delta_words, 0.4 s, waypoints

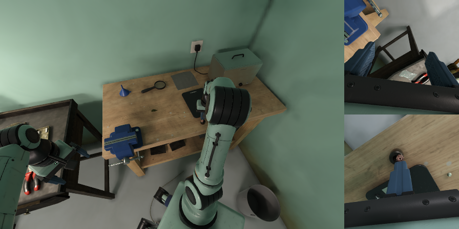R 177 660 446, 0 100 0, -100 0 5, 0. L -354 512 128, 0 100 0, -49 0 -87, 94. Camera 704, 0 82 57, 100 0 0

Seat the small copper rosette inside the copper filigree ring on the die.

R left 1 down 6 near 7 ccw 1 open 1 L right 0
